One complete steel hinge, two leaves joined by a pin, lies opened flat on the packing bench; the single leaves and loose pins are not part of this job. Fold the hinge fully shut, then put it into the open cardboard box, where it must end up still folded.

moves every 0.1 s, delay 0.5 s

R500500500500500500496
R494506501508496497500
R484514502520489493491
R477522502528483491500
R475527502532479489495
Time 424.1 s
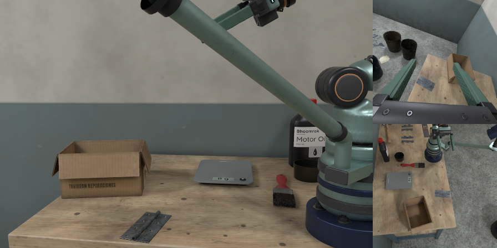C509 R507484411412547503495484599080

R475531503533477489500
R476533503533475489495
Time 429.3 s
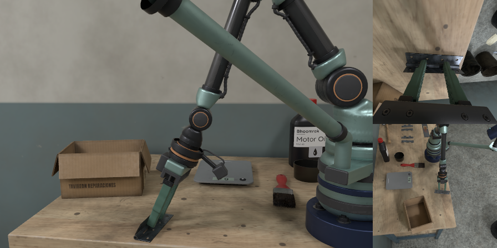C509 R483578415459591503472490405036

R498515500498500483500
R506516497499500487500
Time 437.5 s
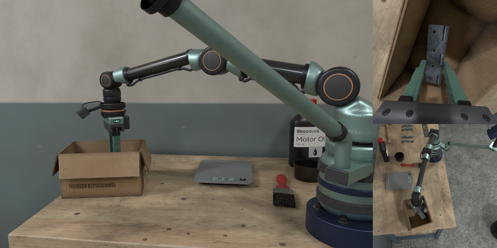C509 R450570474499600500459499591036

R500505500
hold
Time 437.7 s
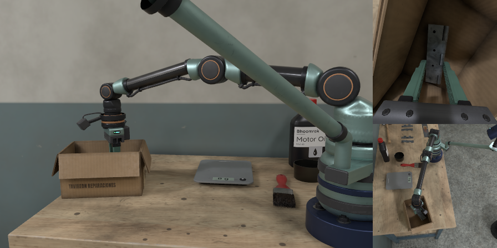C509 R450577474500600500459500591036

hold
R500500500
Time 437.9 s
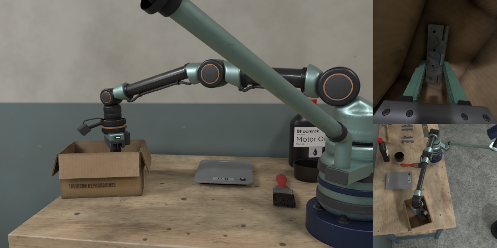C509 R450580474499600500459500591036

R500500500500500499511
hold
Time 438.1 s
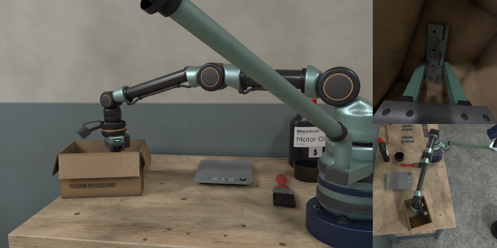C509 R450581474499600500459499591036

R500500500500500500500
hold
R500498500
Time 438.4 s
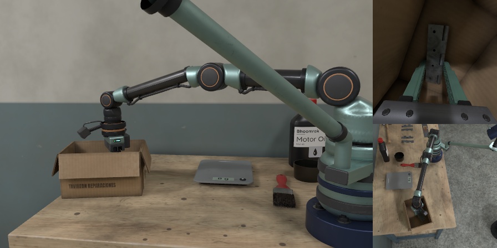C509 R450581474499600500459499591036

R499491500
R498481501
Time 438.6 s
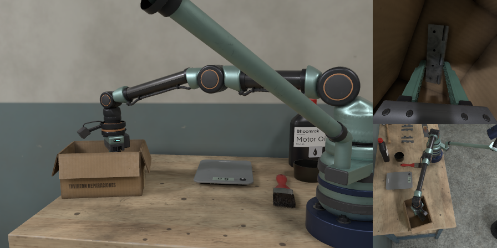C509 R450581474500600500459500591047

R497469502500500501500
R497460502
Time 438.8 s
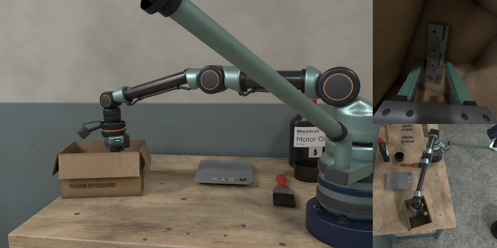C509 R450581474500600500459500591047

R499456501500500501500
R500455500501500501500
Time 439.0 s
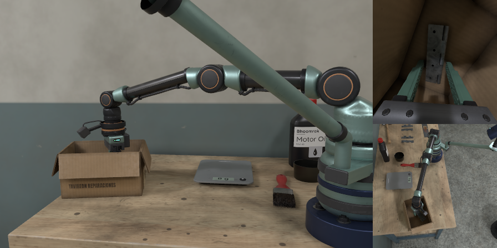C509 R450580474500600500459500591047

R502454499501500502500
R504458498502500503504
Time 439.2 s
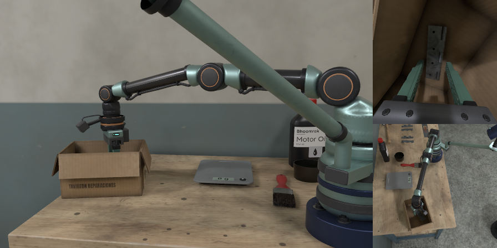C509 R449575474500600500459500591047

R505467497503500505500
R506479497503500507500
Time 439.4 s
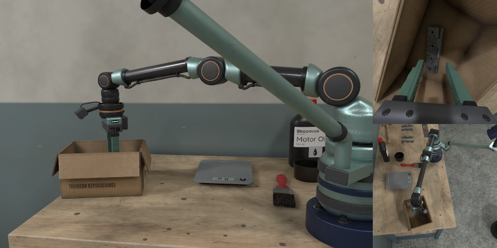C509 R449566474499600501459499591047

R506485497504500508500
R507486496505500509509
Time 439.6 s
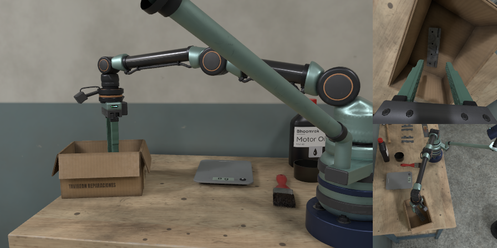C509 R449556474497600501459498591047

R509485495506500512500
R510485495507500513504
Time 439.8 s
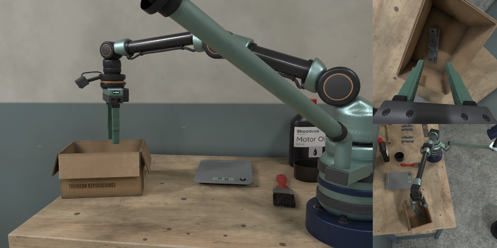C509 R450547474494600503459495591047

R511485495506500513500
R509488495505500511500
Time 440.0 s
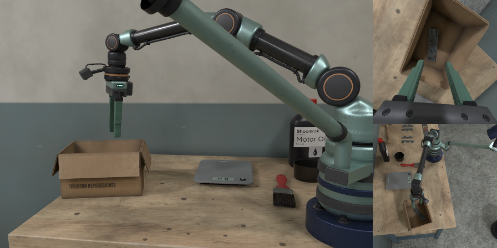C509 R451543473489599506459490591048

R505494497503500506500
hold
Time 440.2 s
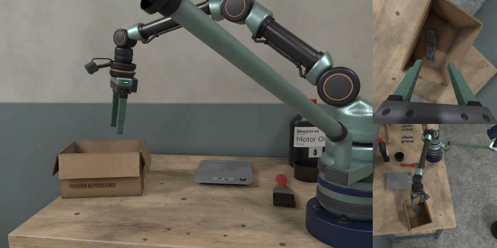C509 R452540472481598509460483590056

hold
hold
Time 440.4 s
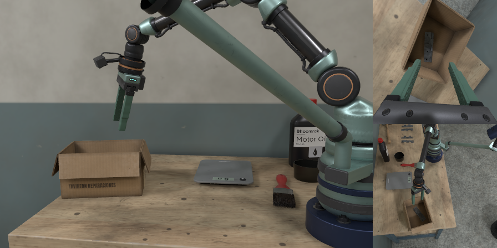C509 R455536471470594514463475589060

hold
hold
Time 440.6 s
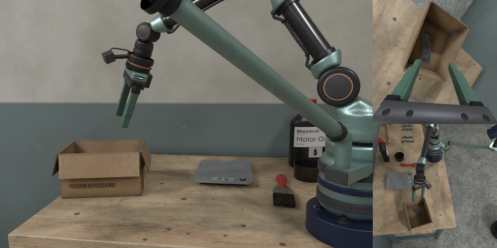C509 R456534470463591518465469588060

R500501499
hold
hold
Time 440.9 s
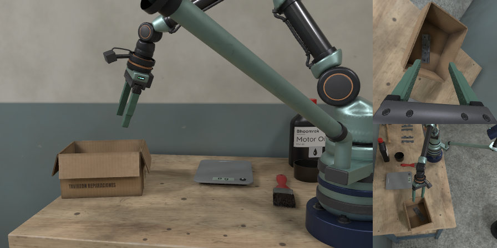C509 R456534470463591518465468588060

hold
hold
hold
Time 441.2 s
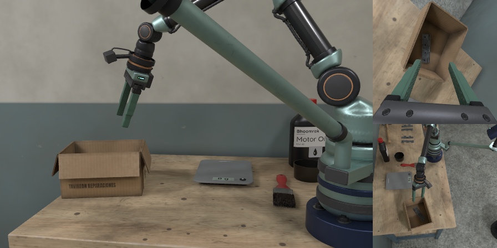C509 R456534470463591518465468588060

hold
hold
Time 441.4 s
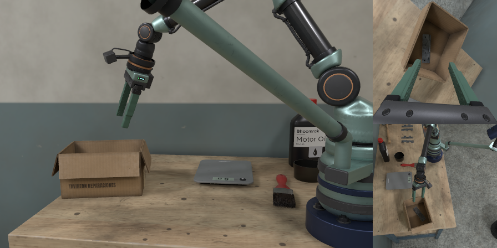C509 R456534470463591518465468588060

hold
hold
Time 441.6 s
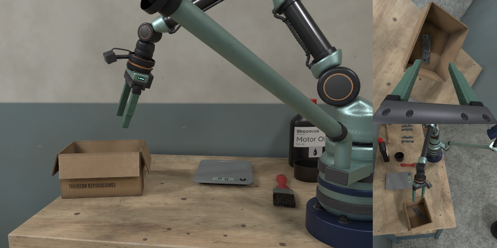C509 R456534470463591518465468588060

hold
hold
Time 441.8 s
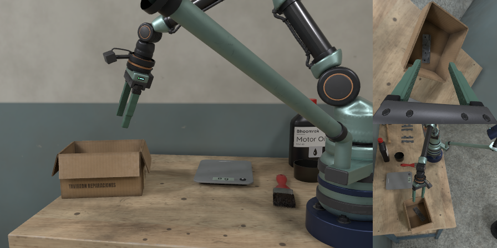C509 R456534470463591518465468588060

hold
hold
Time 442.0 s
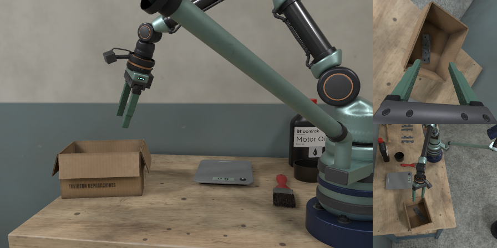C509 R456534470463591518465468588060

done
